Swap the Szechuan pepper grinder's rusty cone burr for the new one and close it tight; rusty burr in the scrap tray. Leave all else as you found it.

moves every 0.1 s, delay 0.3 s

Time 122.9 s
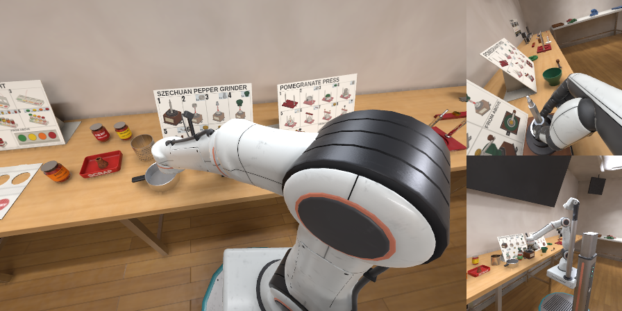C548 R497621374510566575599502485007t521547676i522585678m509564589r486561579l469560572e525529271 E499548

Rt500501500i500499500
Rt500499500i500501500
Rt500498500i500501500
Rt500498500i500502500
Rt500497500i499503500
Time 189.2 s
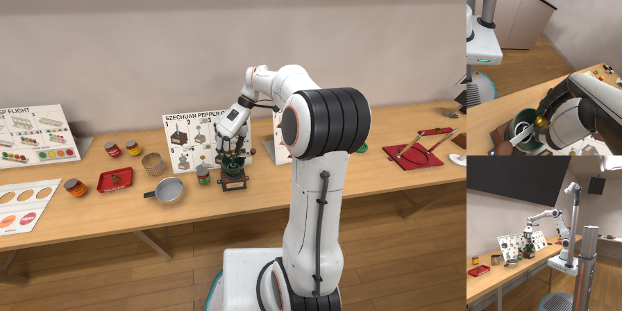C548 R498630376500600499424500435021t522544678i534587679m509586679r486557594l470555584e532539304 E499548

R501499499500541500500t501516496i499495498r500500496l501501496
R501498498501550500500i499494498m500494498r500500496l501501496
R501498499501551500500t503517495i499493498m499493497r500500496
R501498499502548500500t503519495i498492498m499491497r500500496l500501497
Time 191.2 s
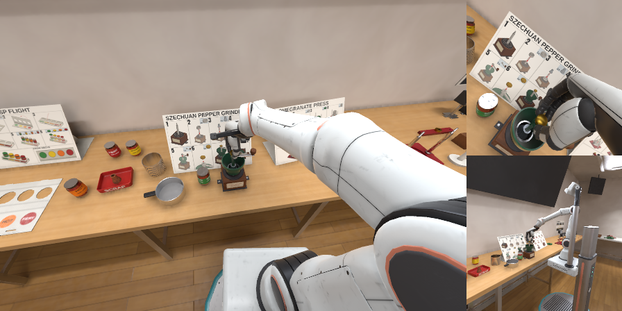C548 R498630376498600500482500598017t522547676i534586678m508585677r485561579l468559572e539528253 E499548

R502500500500522499500
R502500500500526499500
R503499500500528499500
R503499500500532498500
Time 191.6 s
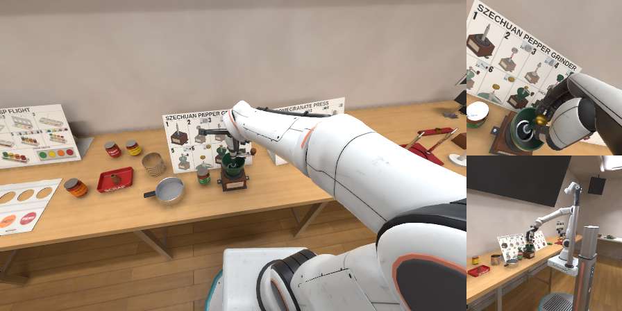C548 R498630376498600500506500600017t522547676i534586678m508584677r485561579l468559572e540528254 E499548

R503499500499540498500
R503499500499547499500t500519494i497489496m500495497
R503499500499550499500
R502499500499551499500
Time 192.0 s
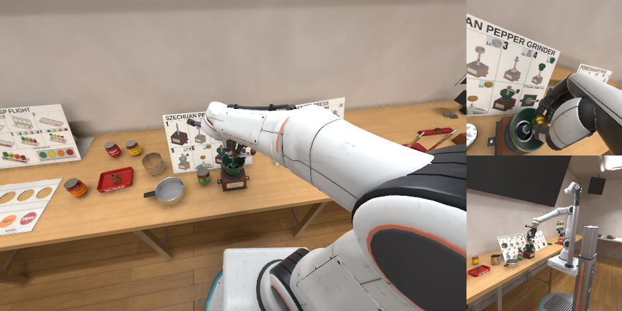C548 R498630376499600501557500582017t523546677i534585678m508583677r485561579l468559572e535528264 E499548

R502499499498551499500t500521494m501497499
R502499499498551499500i498491498
R502499499498551500500
R502499499498551500500
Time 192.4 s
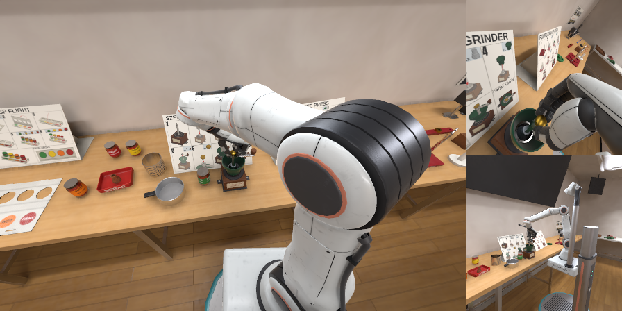C548 R498630376500600503598500520017t522545677i534584677m508583676r485561579l468559572e522532283 E499548

R502499499498552501500
R502499499499552501500
R501499498499551501500t505522493
R501499498499551501500
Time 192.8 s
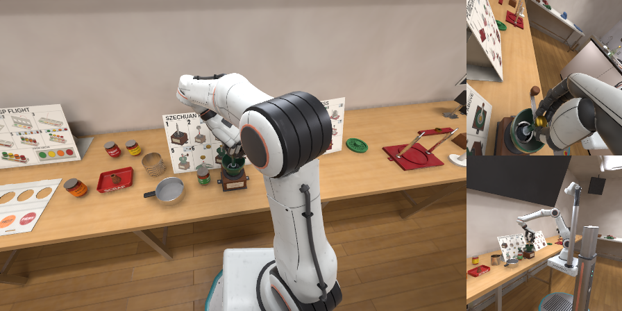C548 R498630376501600502584500445018t519544677i533584678m509583677r485561579l468559572e515540301 E499548

R501499499499551502500
R502499499500551502500
R502498498500548502500
R502498498500543502500
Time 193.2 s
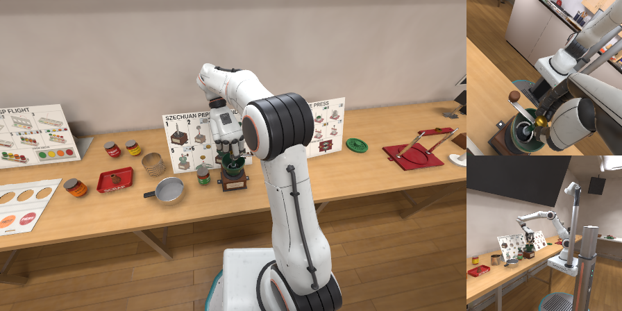C548 R498631376503600501531500405017t519545677i533584678m509584677r485561579l468559572e517545310 E499548

R501498499500525503500
R501498498501509503500t507521494i498492497
R501498498
hold
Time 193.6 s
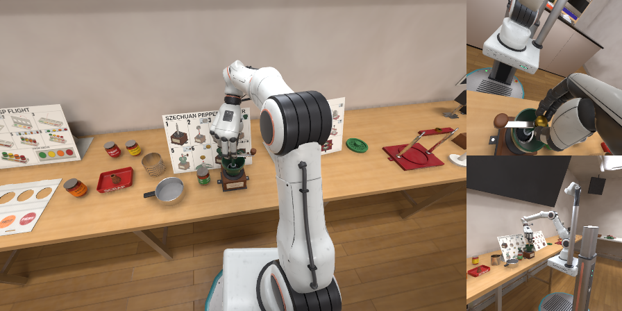C548 R498631376503600498464500407017t519545677i533584678m509584677r485561579l468559572e525544312 E499548

Rt504515496i499494498m500496498
R501498498500499501500t501504499i500498499m500499499
Rt500499500i500501500m500501500
R501498498500499501500t500499500m500502500
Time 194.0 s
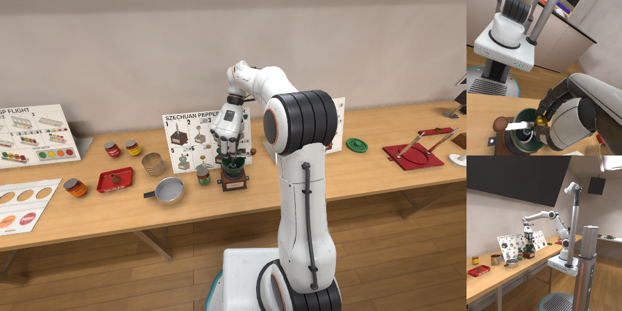C548 R498631376502600499463500407018t520545677i533584678m509584677r485561579l468559572e526544311 E499548

R501498499501498501500t500499500i500502500m500502500
R501499499501498501500t500499500i500503500m500502500
R501499499500493501500t501495499i500507500m500506500r500499502l500499502
R501499499500477501500t502494499i500508500m500508500r500498506l501498505
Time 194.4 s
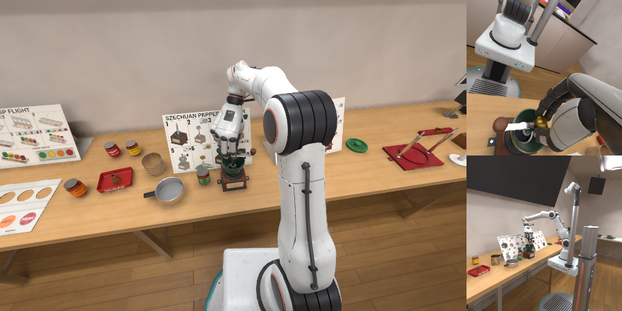C548 R498631376502600499465500406023t519542677i534586678m509586677r485561579l468559572e526544311 E499548

R500500499500461500500t502496500m500506501r501495507l502496506
R499500499500451500500t501500500r500498508l501498507
R499500499500447499500r500500505
R500499498500446499500r500501505l501500505
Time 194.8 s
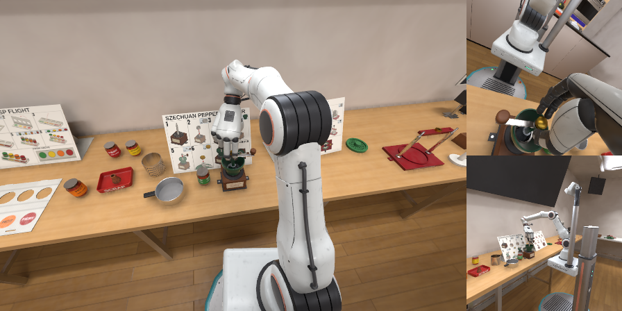C548 R498630376500600500497500400036t521537676i534594678m509594677r486558585l469557577e522545312 E499548

R501499498500445499500r500500503l501500502
R501499499500445499500r500500503l501500502
R501499499500446499500r500499502l500500502
R501499499500446499500
